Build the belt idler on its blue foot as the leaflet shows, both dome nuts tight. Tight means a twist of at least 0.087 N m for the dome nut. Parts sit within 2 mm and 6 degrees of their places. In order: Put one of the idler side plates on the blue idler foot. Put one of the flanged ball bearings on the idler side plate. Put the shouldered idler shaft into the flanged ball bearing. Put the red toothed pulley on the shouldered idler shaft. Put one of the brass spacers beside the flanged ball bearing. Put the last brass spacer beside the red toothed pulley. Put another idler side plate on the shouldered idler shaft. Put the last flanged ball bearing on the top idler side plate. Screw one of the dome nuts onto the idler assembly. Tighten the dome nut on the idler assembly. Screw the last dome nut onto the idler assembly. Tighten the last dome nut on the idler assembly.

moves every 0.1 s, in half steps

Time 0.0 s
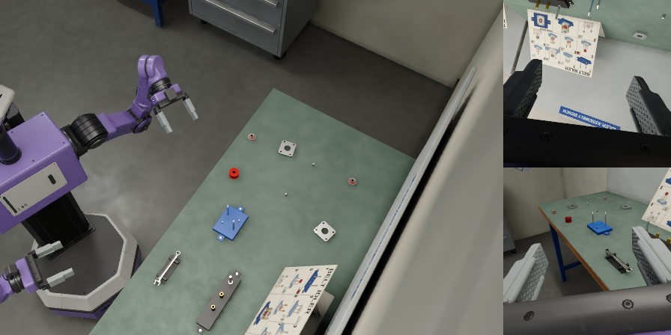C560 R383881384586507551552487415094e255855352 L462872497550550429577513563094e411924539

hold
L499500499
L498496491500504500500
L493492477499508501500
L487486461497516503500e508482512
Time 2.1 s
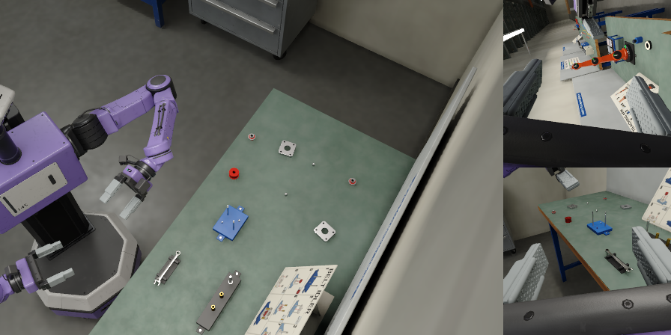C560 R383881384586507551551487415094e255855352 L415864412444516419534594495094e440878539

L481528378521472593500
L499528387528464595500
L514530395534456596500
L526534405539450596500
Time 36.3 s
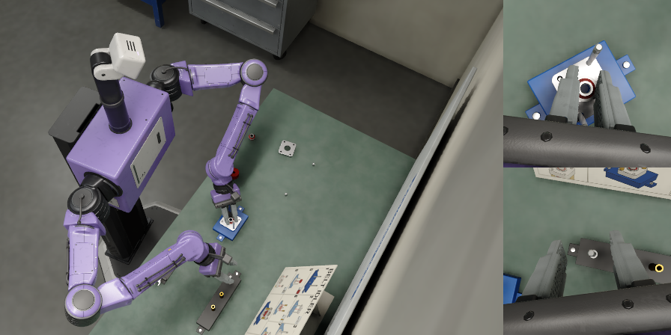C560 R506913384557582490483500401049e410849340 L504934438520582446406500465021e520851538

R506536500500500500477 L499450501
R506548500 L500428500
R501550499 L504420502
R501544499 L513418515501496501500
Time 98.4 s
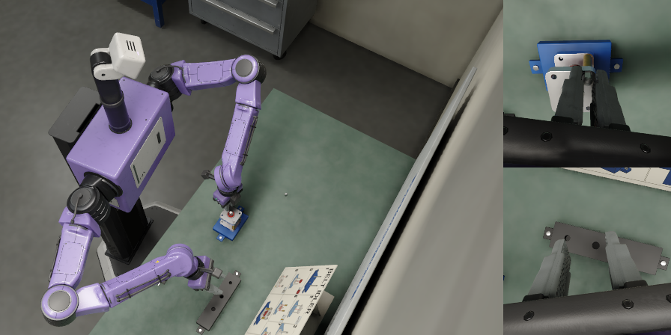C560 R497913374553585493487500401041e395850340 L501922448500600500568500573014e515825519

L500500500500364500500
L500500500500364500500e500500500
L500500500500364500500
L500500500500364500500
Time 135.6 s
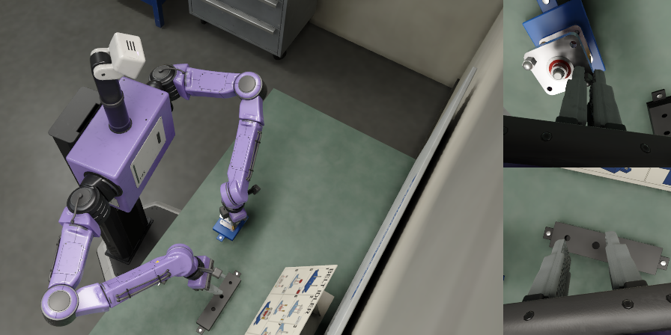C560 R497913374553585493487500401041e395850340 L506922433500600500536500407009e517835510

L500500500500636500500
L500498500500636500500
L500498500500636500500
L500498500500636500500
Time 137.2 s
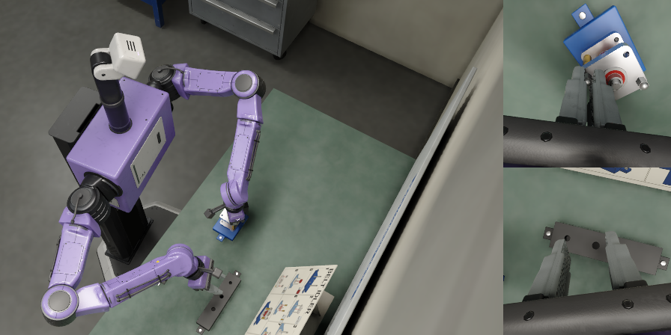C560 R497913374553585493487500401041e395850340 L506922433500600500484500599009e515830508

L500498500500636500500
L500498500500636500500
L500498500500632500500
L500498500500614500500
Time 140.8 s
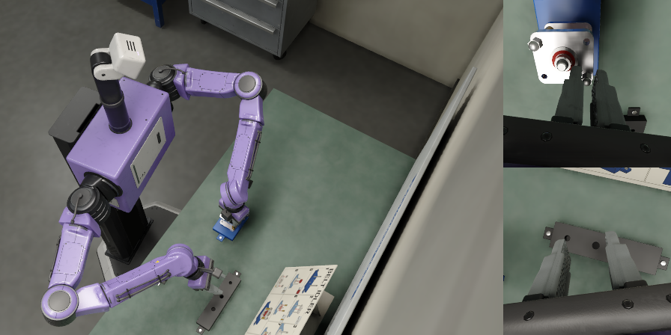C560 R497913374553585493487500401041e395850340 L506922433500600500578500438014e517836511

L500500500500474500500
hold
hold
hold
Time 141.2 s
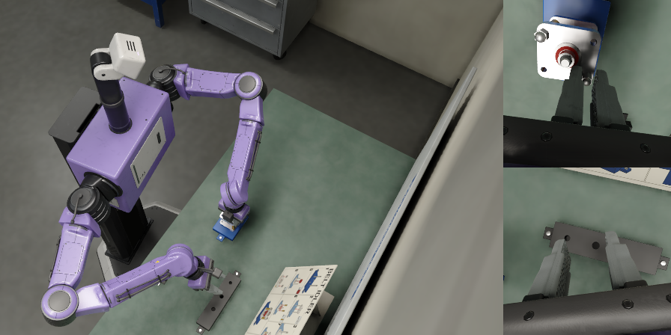C560 R497913374553585493487500401041e395850340 L506922433500600500585500447014e517836511

L500500500500502500486
hold
L500500500500500500500
hold
hold
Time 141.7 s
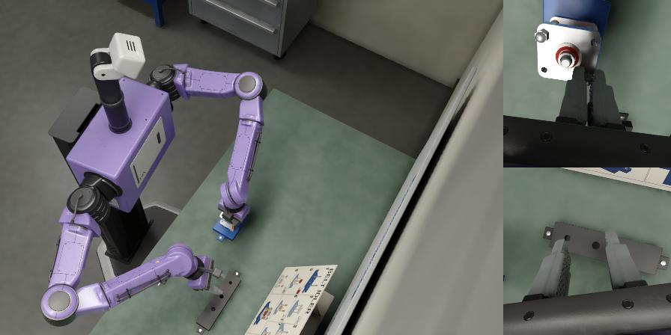C560 R497913374553585493487500401041e395850340 L506922433500600500585500447009e517836511

hold
L500500500500546500500
L500500500500594500500
L500500500500628500500
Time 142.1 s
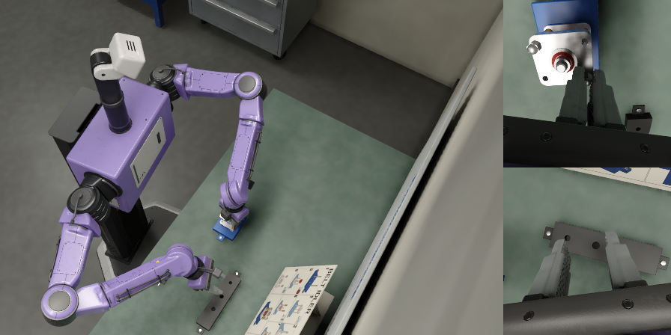C560 R497913374553585493487500401041e395850340 L506922433500600500562500422009e517836510

L500500500500634500500
L500500500500636500500
L500500500500636500500
L500500500500636500500
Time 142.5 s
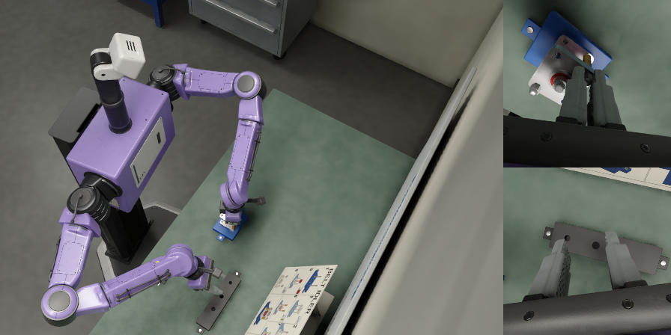C560 R497913374553585493487500401041e395850340 L506922433500600501484501401009e517834510

L500500500500636500500
L500500500499636501500
L500500500499636501500
L500500500499636501500
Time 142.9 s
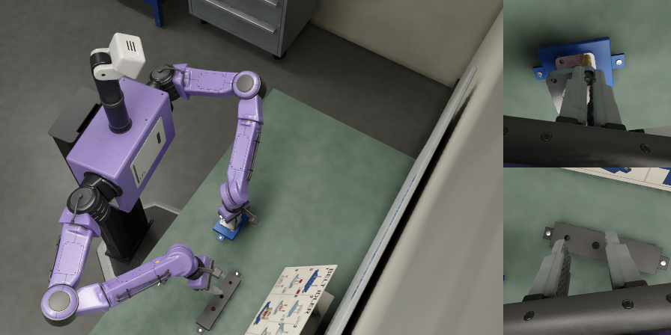C560 R497913374553585493487500401041e395850340 L506922433500600500416500446009e516833509

L500500500500636500500
L500500500500636500500
L500500500499636501500e496488498
L500500500499636501500
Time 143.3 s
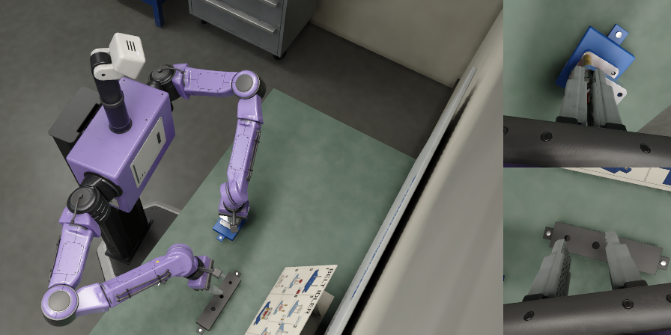C560 R497913374553585493487500401041e395850340 L506922433500600500403500526009e516831509

L500500500499636501500
L500500500500636500500
L500500500500636500500
L500500500500636500500
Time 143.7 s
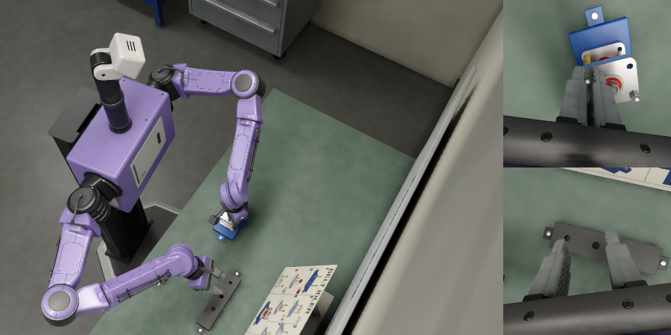C560 R497913374553585493487500401041e395850340 L506922433500600500454500589009e515830508

L500500500500636500500
L500498500500634500500
L500498500499634501500
L500498500499636501500
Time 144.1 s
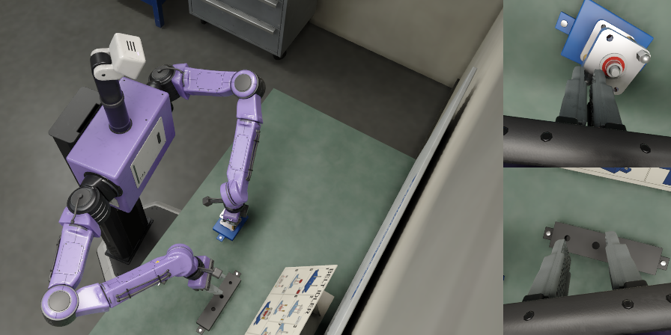C560 R497913374553585493487500401041e395850340 L506922433500600500535500594009e515830508

L500498500499634501500
L500498500500616500500
L500498500500590500500
L500498500500554500500
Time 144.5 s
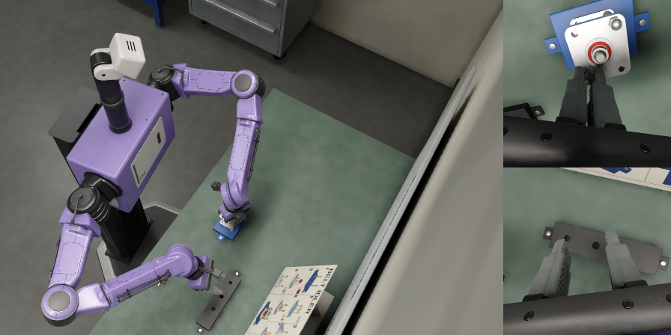C560 R497913374553585493487500401041e395850340 L506922433500600500586500552009e515830508

L500498500500526500510
L500498500500506500505
hold
hold
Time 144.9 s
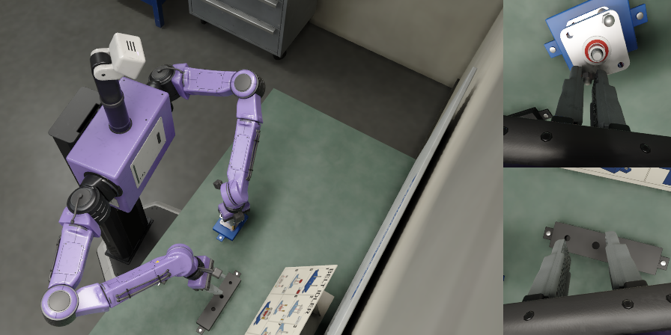C560 R497913374553585493487500401041e395850340 L506922433500600500589500546014e515830508

L501500501500492500500
L501500501500454500500
L500500500500410500500e499496499
L500500500500376500500
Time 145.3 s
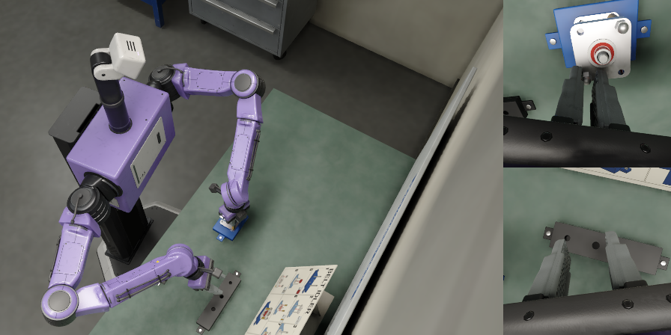C560 R497913374553585493487500401041e395850340 L506922433499600500568500573014e515830508

L500500500500366500500
L500500500500364500500
L500500500500364500500
L500500500500364500500
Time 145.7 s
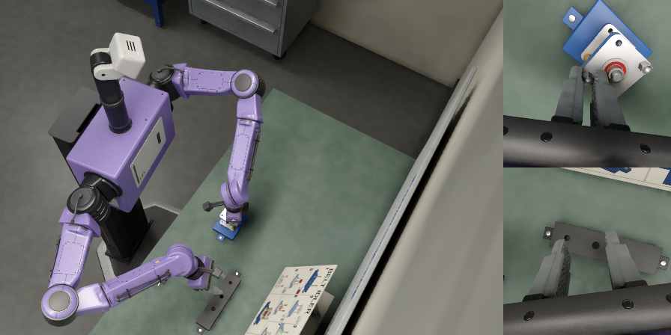C560 R497913374553585493487500401041e395850340 L506922433500600500503500600014e515830508

L499500501500364500500
L499500501500364500500
L499500501500364500500
L500500500500364500500
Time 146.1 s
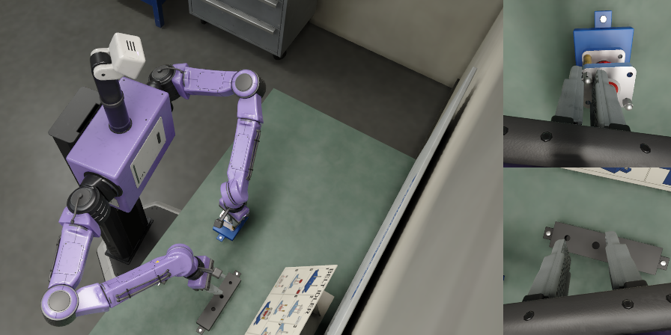C560 R497913374553585493487500401041e395850340 L506922433500600500421500561014e515831509

L500500500500364500500
L500500500500364500500
L500500500500364500500e499500496
L500500500500364500500
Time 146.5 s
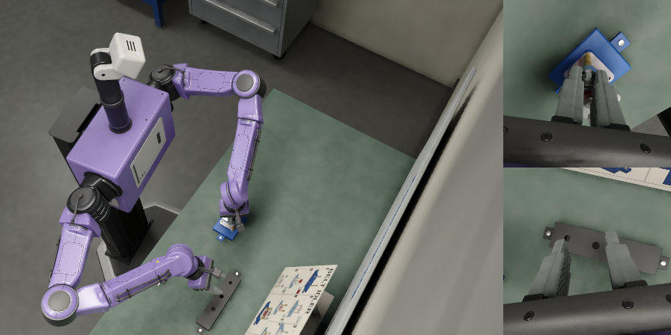C560 R497913374553585493487500401041e395850340 L506922433500600500402500482014e516832509

L500500500501364499500
L500500500500364500500
L500500500500364500500
L500500500500364500500
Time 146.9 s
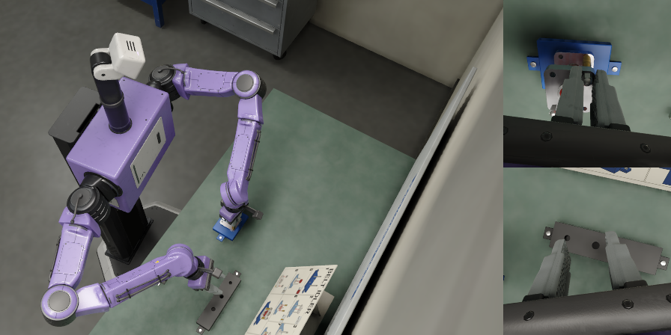C560 R497913374553585493487500401041e395850340 L506922433500600500447500415014e516832509

L499500501501364501500
L500500500500364500500
L501500501500364500500
L501500501500364500500
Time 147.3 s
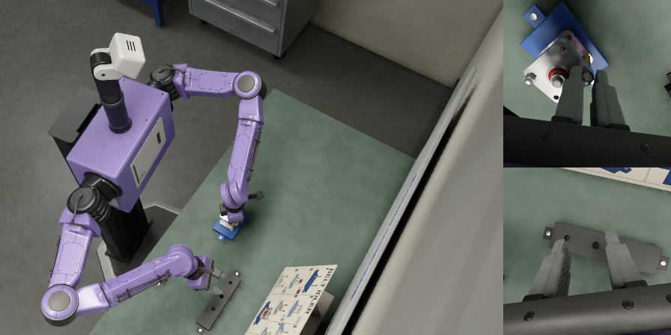C560 R497913374553585493487500401041e395850340 L506922433500600500528500404014e517834510

L499500501500368500500
L500500500500386500500
L500500500500410500500
L500500500501446501500
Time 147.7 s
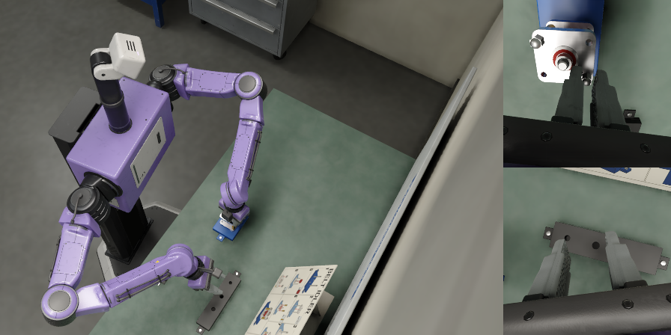C560 R497913374553585493487500401041e395850340 L506922433500600500581500442014e517836511

hold
hold
hold
L500498500500500500486
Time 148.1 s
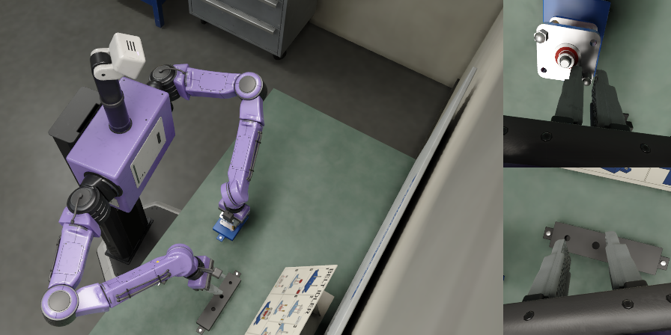C560 R497913374553585493487500401041e395850340 L506922433500600500584501446011e517836511

hold
hold
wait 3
L500498500499546499500
L500498500499590499500e496486496
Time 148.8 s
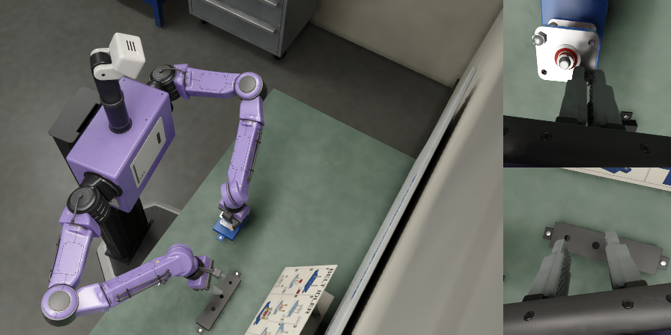C560 R497913374553585493487500401041e395850340 L506922433500600500577500436009e517836511

L500498500499626499500
L500498500500630500500
L500498500500632500500
L500498500500632500500
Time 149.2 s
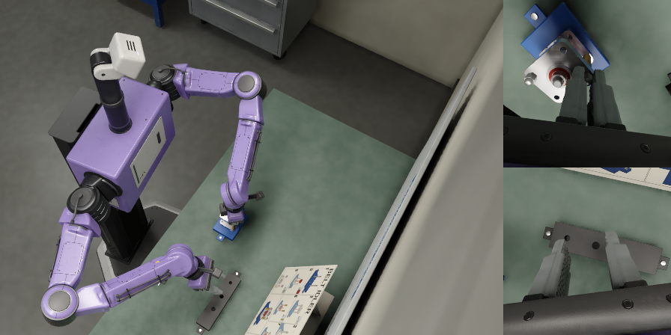C560 R497913374553585493487500401041e395850340 L506922433500600500507500400009e517834510

L500498500500632500500
L500498500500632500500
L500498500499632499500
L500498500499632501500
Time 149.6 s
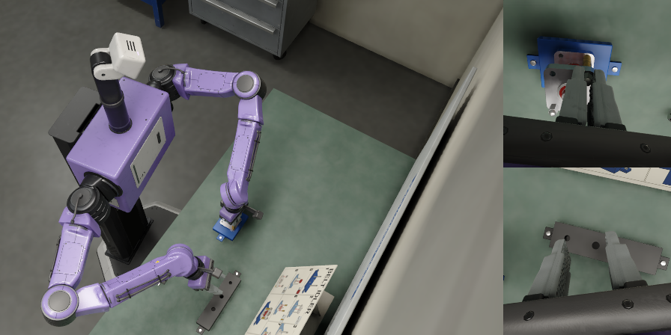C560 R497913374553585493487500401041e395850340 L506922433500600500433500426009e516833509

L500498500499632501500
L500498500500632500500
L500498500499634499500
L500498500500634500500
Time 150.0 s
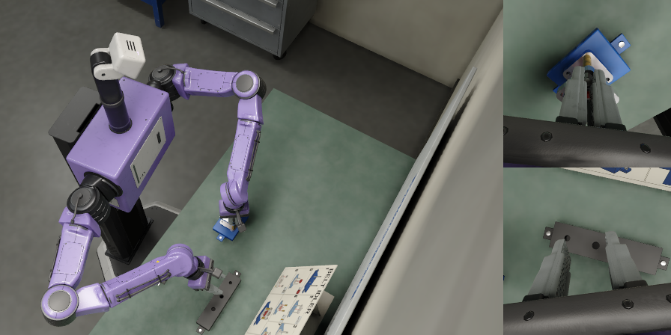C560 R497913374553585493487500401041e395850340 L506922433500600500400500499009e516832509

L501498501500632500500
L501498501500632500500
L501498501500632500500
L501498501500632500500
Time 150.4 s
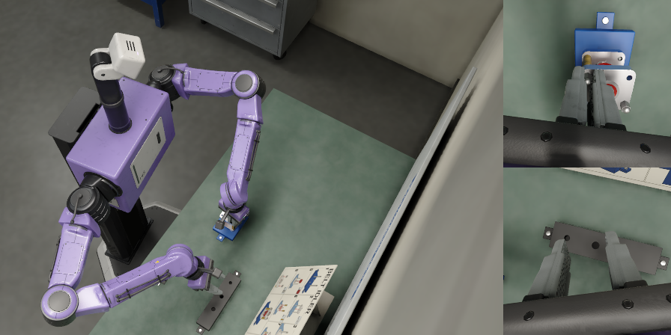C560 R497913374553585493487500401041e395850340 L506922433500600500430500572009e515831509

L501498501500632500500
L501498501500632500500
L501498501500634500500
L500498500500628500500
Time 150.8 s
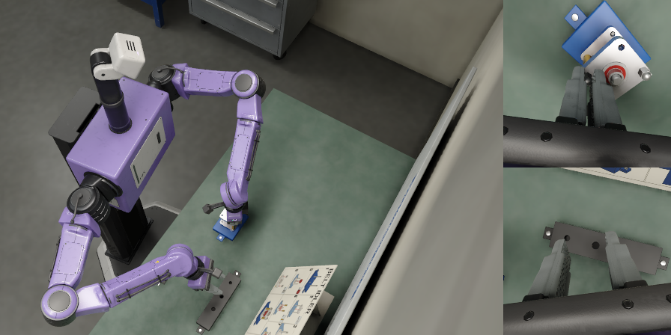C560 R497913374553585493487500401041e395850340 L506922433500600500503500600010e515830508

L500498500500602500500
L500498500500570500500
L500498500500536500500
hold
